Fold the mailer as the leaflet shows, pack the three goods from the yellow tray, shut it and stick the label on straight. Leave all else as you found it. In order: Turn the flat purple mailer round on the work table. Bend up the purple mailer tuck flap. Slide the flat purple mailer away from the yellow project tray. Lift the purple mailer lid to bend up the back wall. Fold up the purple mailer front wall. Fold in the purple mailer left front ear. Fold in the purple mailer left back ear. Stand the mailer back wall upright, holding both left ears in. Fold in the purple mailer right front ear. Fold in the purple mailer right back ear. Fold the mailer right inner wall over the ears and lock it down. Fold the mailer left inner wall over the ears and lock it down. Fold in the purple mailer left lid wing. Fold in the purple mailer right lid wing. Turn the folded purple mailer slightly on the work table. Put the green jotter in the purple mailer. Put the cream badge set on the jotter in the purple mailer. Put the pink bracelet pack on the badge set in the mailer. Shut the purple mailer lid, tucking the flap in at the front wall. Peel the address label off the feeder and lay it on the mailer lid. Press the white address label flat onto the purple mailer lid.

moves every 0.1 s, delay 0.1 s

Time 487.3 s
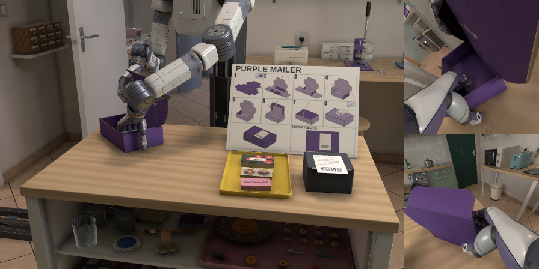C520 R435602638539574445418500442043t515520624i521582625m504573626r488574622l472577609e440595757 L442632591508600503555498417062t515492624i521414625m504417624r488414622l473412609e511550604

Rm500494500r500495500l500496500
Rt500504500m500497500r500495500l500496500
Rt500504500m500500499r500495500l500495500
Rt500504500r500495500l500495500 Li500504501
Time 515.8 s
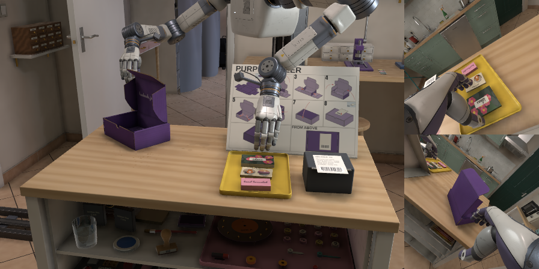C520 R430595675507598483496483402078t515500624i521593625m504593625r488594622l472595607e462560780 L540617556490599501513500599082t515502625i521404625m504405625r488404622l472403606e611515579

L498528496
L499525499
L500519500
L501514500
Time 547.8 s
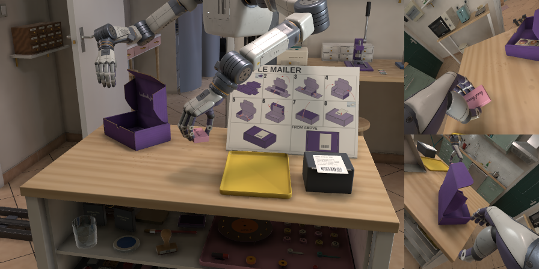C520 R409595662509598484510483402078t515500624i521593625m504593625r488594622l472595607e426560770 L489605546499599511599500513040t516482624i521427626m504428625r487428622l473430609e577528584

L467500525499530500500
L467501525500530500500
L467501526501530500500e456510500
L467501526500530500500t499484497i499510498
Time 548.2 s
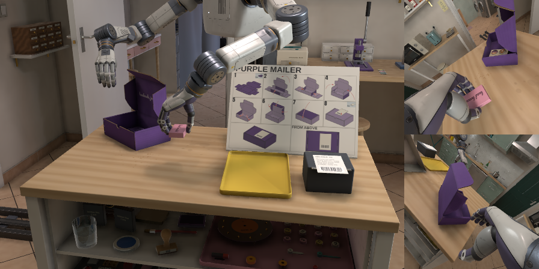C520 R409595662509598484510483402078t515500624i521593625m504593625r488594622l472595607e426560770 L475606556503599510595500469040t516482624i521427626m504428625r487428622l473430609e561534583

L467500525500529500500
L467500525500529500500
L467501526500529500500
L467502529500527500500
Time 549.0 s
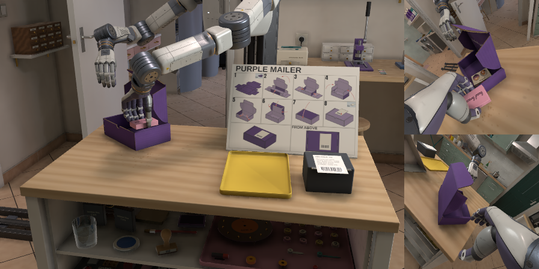C520 R409595662509598484510483402078t515500624i521593625m504593625r488594622l472595607e426560770 L447607582509599506552500414040t515482624i520427626m504428625r487428622l473430609e520538593

L469507550
L482507547
L497506543
L509507531
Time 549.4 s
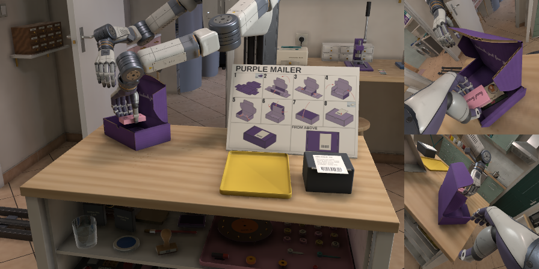C520 R409595662509598484510483402078t515500624i521593625m504593625r488594622l472595607e426560770 L438610599509599505550500413040t515482624i520427626m504428625r487428622l473430609e516540596

L513508521
L510512510e510503496
L504516504
L500518500
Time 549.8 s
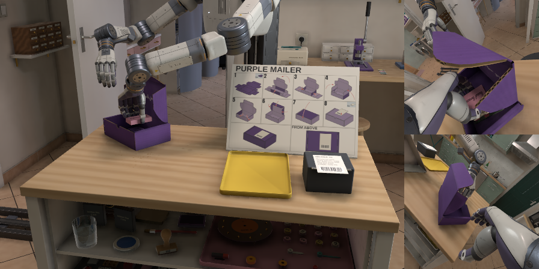C520 R410595662509598484510483402078t515500624i521593625m504593625r488594622l472595607e426560770 L442615607509599505550500414040t515482624i520427626m504428625r487428622l473430609e522543594

L500518500
L500516499
L500514500
L500511500
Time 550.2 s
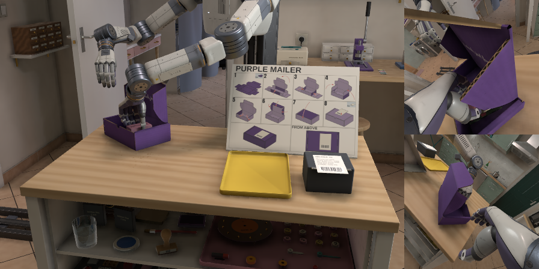C520 R409595662509598484510483402078t515500624i521593625m504593625r488594622l472595607e426560770 L441622607509599505550500414040t515482624i520427626m504428625r487428622l473430609e520547597

L500509500
L500505500
L500503500
hold
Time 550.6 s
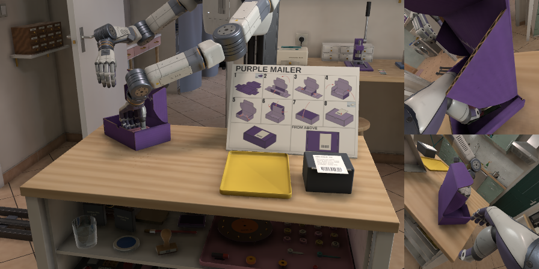C520 R409595662509598484510483402078t515500624i521593625m504593625r488594622l472595607e426560770 L441625607509599505550500414040t515482624i520427626m504428625r487428622l473430609e520548598

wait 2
Lt500492499i500505499m500503499r500501500
Lt500501500i500501500m500501500r500501500
L500499500t500502500i500498500m500498500r500498500l500498500
Lt500503500i500495500m500495500r500495500l500495500
Lt500508500i500488500m500488500r500488500l500484500
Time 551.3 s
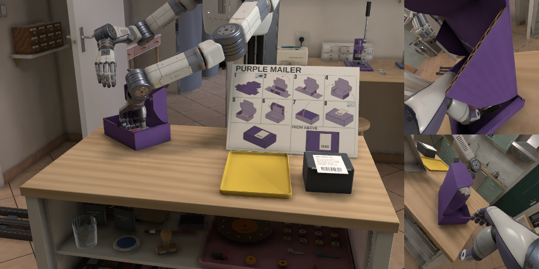C520 R409595662509598484510483402078t515500624i521593625m504593625r488594622l472595607e426560770 L441625607509599505550500414045t515485624i520425626m504425626r487426622l473428610e520548598

Lt500520500i500478500m500479500r500482501l499478498
Lt500519500i500480500m500479500r500482500l500480496
Lt500512499r500485499
Lm500495499l500495498
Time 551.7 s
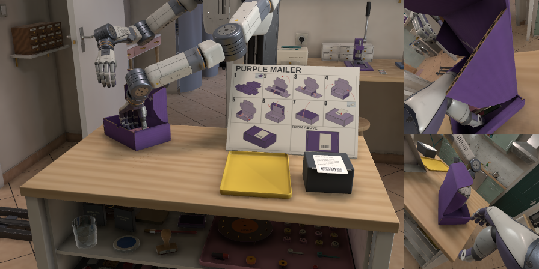C520 R409595662509598484510483402078t515500624i521593625m504593625r488594622l472595607e426560770 L441625607509599505550500414085t515504625i520403626m504404626r487407622l472406607e520548598

hold
L500488498l500499500
L499467495l500499500
R508494492500506500500 L498458485l500498499
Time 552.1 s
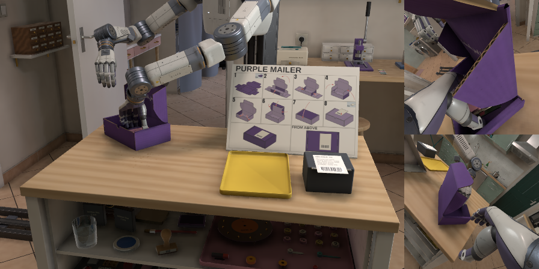C520 R409595662509598484510483402078t515500624i521593625m504593625r488594622l472595607e426560770 L441619606509599505550500414088t515505624i520402626m504402625r487401621l472402606e521546596

R521484477500516501500 L498467471501498501500e502482491
R532476465499523502500 L504482466503493504500e512492490
R535472460498526503500 L515495470506487509500e535502484
R535473460498527502500 L524503477508482512500
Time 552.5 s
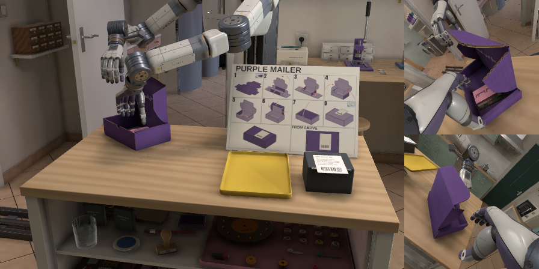C520 R420587650502598481482482403078t515500624i521593625m504593625r488594622l472595607e427563762 L443609595501600510558507419089t515505624i520402626m504402625r487401621l473403606e528542591

R535473460498527502500 L529505481509480514500
R535474461498527502500 L529504484509479514500
R534475462499527502500 L528505485509479514500
R534477461499527502500 L526511486508481513500
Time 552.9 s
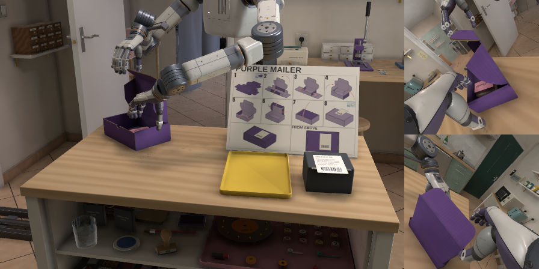C520 R434577635493598479451479416078t515500624i521593625m504593625r488594622l472595607e433568745 L453611589480596518575527439089t515505624i520402626m504402625r487401621l473403606e548546588

R534478460499527502500 L522520488507484511500
R528482468499522502500e522487442 L515520492505489508500
R513491485500511502500 L506511497
R501498497
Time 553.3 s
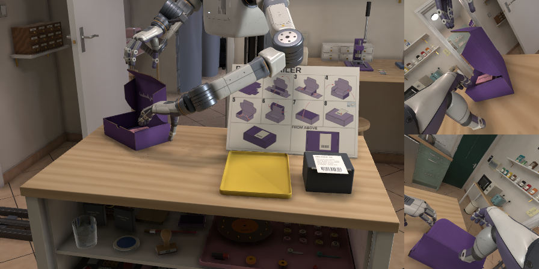C520 R447568621483597482426476438078t515500624i521593625m504593625r488594622l472595607e445565715 L461618584462590520580543458089t515505624i520402626m504402625r487401621l473403606e565553591

hold
hold
L501500499
R502501499
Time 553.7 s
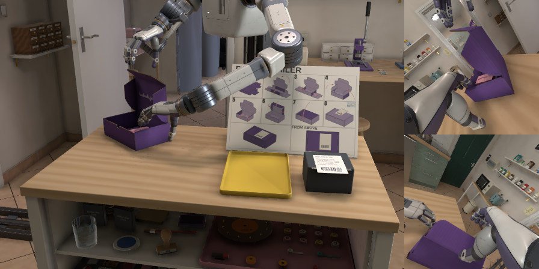C520 R446568622484597482426476438078t515500624i521593625m504593625r488594622l472595607e445565715 L460617585462591520580542457089t515505624i520402626m504402625r487401621l473403606e565553591

R502501500
R501500500
hold
R500500500
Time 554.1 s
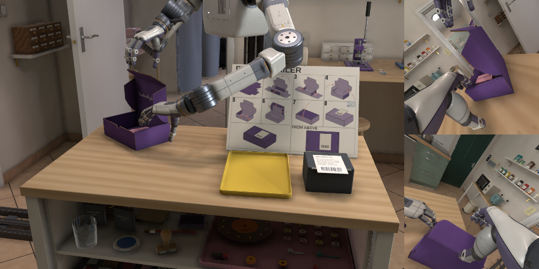C520 R447568622484597482426476438078t515500624i521593625m504593625r488594622l472595607e445565715 L460617585463591520580542457089t515505624i520402626m504402625r487401621l473403606e565553591

hold
Le500496498
Le498492496
Le497489494
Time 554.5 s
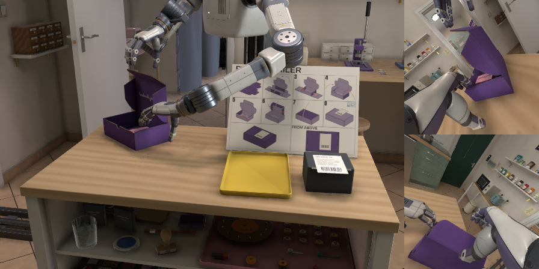C520 R447568622484597482426476438078t515500624i521593625m504593625r488594622l472595607e445565715 L460617585462591520580542457089t515505624i520402626m504402625r487401621l473403606e565552591

Le497489494
Le497489494
hold
L500500500
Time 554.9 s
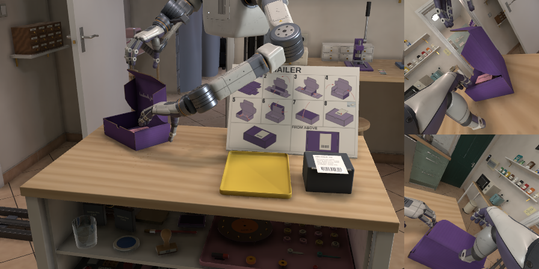C520 R447568622484597482426476438078t515500624i521593625m504593625r488594622l472595607e445566715 L460617585462591520580542457089t515505624i520402626m504402625r487401621l473403606e564548588

hold
hold
R499511501 L500507501500499500500
R498523501 L501513501
R498529502500499500500 L501516500
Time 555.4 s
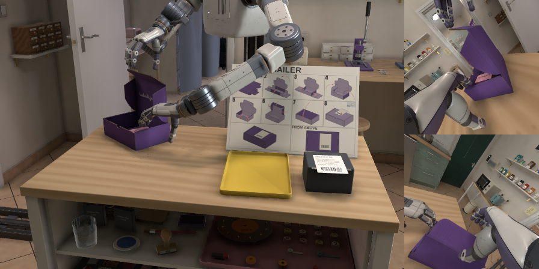C520 R446573622484597482426476438078t515500624i521593625m504593625r488594622l472595607e446568717 L461620585462591520580542458089t515505624i520402626m504402625r487401621l473403606e563549589

R498528501 L502515500e498513507
R499528501 L502514500e500513508
R500526500 L504515500i501502500e499511506
R499517499 L502515500m500503501e498508505
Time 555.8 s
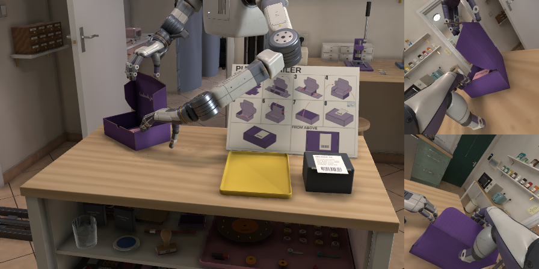C520 R446583622484597482426476437078t515500624i521593625m504593625r488594622l472595607e447571721 L461623585461590520580544458092t515505624i520398625m504398624r487401621l473403606e563553591

L501513501499500497500i501506501
Li501508502m500507502
Li501509502m500508502
Li501510503m499509503
Li501511503m499510503
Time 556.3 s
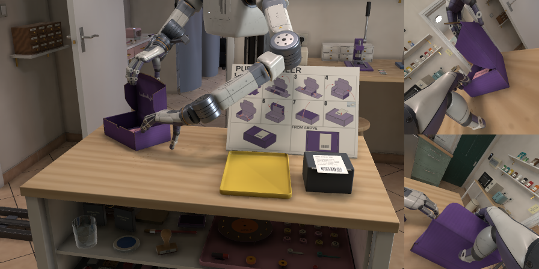C520 R446586622484597482426475437078t515500624i521593625m504593625r488594622l472595607e447572722 L461623585459589520579546459093t515505624i521398625m504397625r487401621l473402606e563555592

Li501511503m499511503
R496501498 Li501512502m499511502
R495501498 Lm500512502
Li501512502
Lm500512501
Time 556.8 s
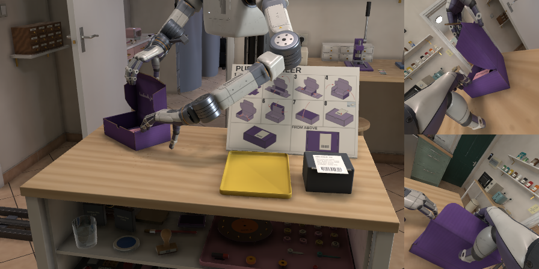C520 R445586622484597482426475437078t515500624i521593625m504593625r488594622l472595607e447572722 L461623585458589520579546459091t515505624i521400625m504399625r487401621l473402606e563555592

Lm499512501
Li500512502m499513501
R493502493
R486503486499500500500
R481504483 Li501512502m500513501
R481504483e495492493 Li501513502m500514501
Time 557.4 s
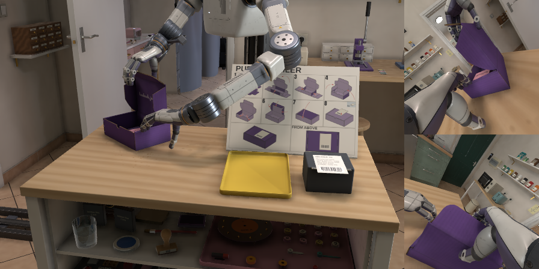C520 R442586619483597481426475437079t515499624i521593625m504593625r488594622l472595607e447571720 L461623585458589521579546459090t515505624i520400625m504399625r487401621l473402606e563555592

R481505483e495491492
R480507483t501502500
R481510484t501504501 Lm500514500
R481512485t501505501e496491494
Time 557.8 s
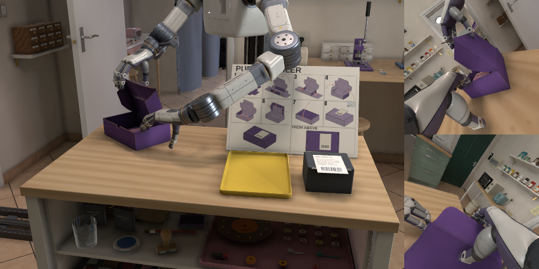C520 R436588613484597481426475437081t514497624i521593625m504593625r488594622l472595607e446568718 L461623585458589521579546459090t515505624i521401625m504400625r487401621l473402606e563555592

R483518486499500501500t501506501e492489496 Lm500515500
R485525488498500502500e496495498 Li502513502
R494524495496500505500t501505501e502506504 Lm500515501
R504517502494500508500
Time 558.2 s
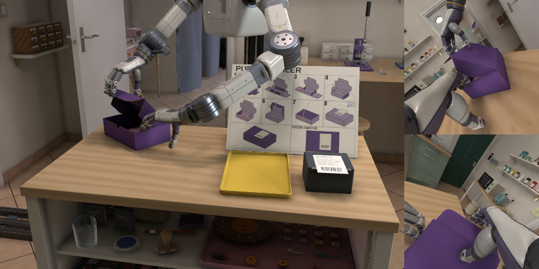C520 R429595608482596479427472438077t515501625i521593625m504593625r488594622l472595607e444565716 L461623585458589521579546459089t515505624i521401625m504401625r487401621l473402606e563555592

R510511507492500510500
R511510508492500510500
R508507505494500507500t501499499
R502505502t500498499 Li501513502m500515500
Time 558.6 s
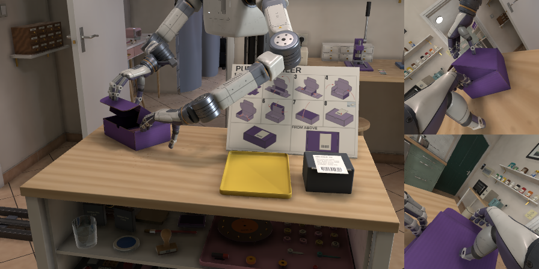C520 R433599611470590469432457441074t515504625i521593625m504593625r488594622l472595607e446571722 L461623585458589521579546459089t515505624i521402625m504401625r487401621l473402606e563555592

R499503499
Rt500497500
Rt500497500
R498504498503500497500
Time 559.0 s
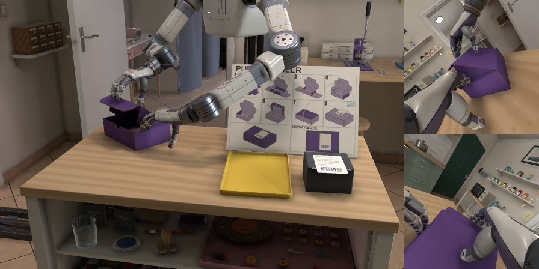C520 R433599611468589467432455442076t515502624i521593625m504593625r488594622l472595607e446572723 L461623585458589521579546459089t515505624i521402625m504401625r487401621l473402606e563555592

R498506497506500493500t500498500
R498509497508500490500
R498511498509500489500
R501513499509500489500
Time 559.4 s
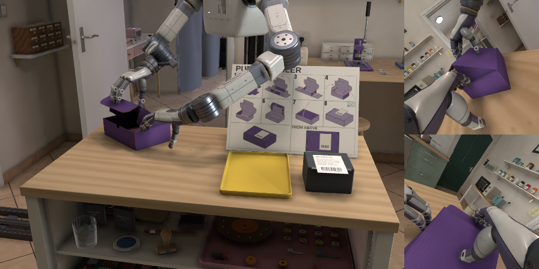C520 R433602611480595477428470438080t515499624i521594625m504594625r488594622l472595607e446570720 L461623585458589521579547459089t515505624i521402625m504401625r487401621l473402606e563555592

R504513501507500491500 Li501512503
R505513503505500493500t500501500e499499498
R504512502504500495500m500497501
R502512501505500495500i499497501m500496501 Lm500505500
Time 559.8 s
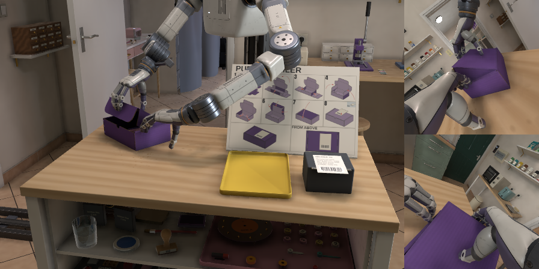C520 R435606612489598485425482436081t515500624i521596625m504596625r488595621l472595607e446569718 L461623585459589521579546459085t515505624i521399625m504412626r487401621l473402606e563555592

R500512500506500494500i499496501e497493494 Li501516502m500490500
R499511498506500492500i500495501m501494500r500497500e493487491 Li501517502m500488500
R497511496507500491500i500494501e492483488 Li501518502m500491500
R496510496507500490500m501494500e493482486 Li500519502
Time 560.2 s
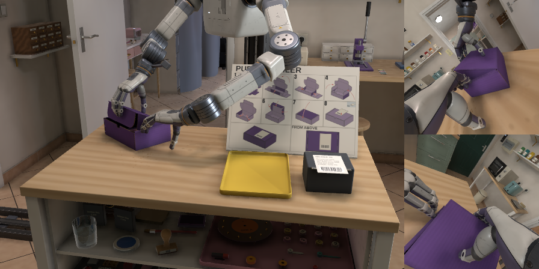C520 R434610612499600494424495435080t515500624i521595625m504595625r488595621l472595607e444564714 L461624585459589521579546459090t515505624i522398625m504403626r487401621l473402606e563555592

R496509495507500491500i500494501e494481486 Li500520503m500498500
R495509495507500491500m500494500r500498501e495481485
R495509495507500492500e497482485 Li500521503
R493507494503500497500r500500501e498486490
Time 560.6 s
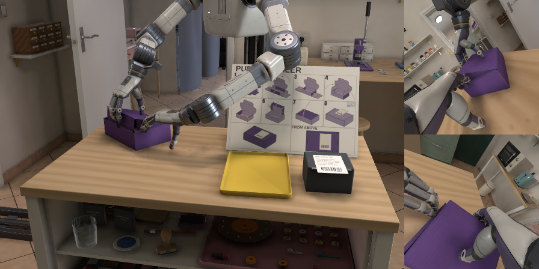C520 R433613611510599503424509435078t515500624i521593626m504593625r488593622l472595607e443558710 L461624585459589521579546460091t515505624i522398625m504402626r487401621l473402606e563555592

R491505492498500503500r500501500e498492496 Li500522503
R489502490494500507500m500498500e496494500 Li500523502
R486501489492500510500t500505501i500502499m500503500e494493501 Li500524502
R483502487492500510500t500506501i500503499m500504500e497495499 Li500524502
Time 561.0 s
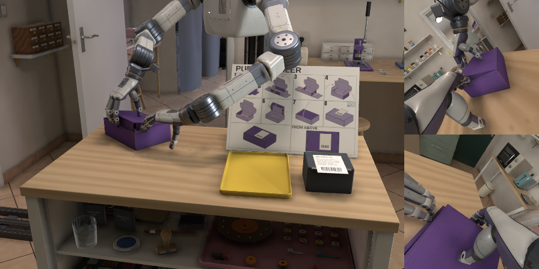C520 R430614608505600499424504435078t515496624i521590626m504589625r488594622l472595607e442554707 L461623585459589521579546460090t515505624i521399625m504402626r487401621l473402606e563555592

R484505488494500507500t500507501i500503499e502499497 Li500524502
R487506490496500505500t500507501e504501496
R491506492497500504500e504501497 Li500524502
R495507495
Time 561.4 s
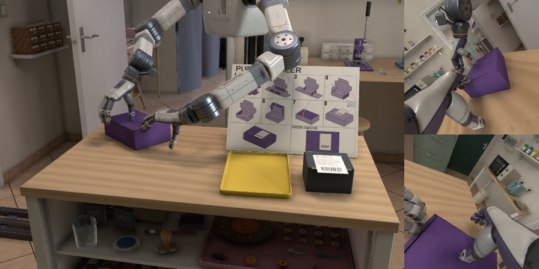C520 R424615603496600491424491435077t515500624i521593625m504593625r488594622l472595607e442552705 L461623585459589521579546459090t515505624i521400625m504402626r487401621l473402606e563555592

R496507497t500504500 Li500525503
R498506498
Li500526502
hold
Rt501503501
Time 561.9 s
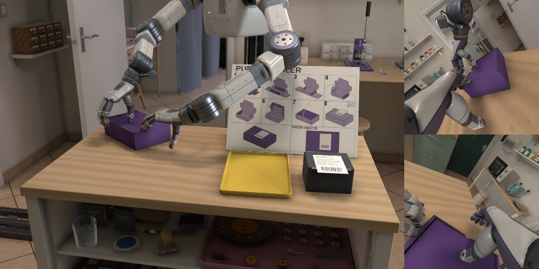C520 R424616603495599491424490435077t515501624i521593625m504593625r488594622l472595607e443553705 L461623585459589521579546460089t515505624i521401625m504402626r487401621l473402606e563555592

hold
Li500526502
R498503499t501505500i500495500m500496500r500497500l500498501 Lt500494501i500518502m500503500r500504500l500504502
R501489500500500500500t500511500i500487500m500488500r500489500l500490502 L501508499t500486501i500505501m500511500r500513500l500511504
R504470501i500493500m500488500r500489500l500490502e482483506 L500502500i500502500m500511499r500513500l500511503e502498499
R515461506501500498500t500503500i500494500m500495500r500495500e478478509 L498494500498500496500t500490500i500502501m500511500r500513500l500510502
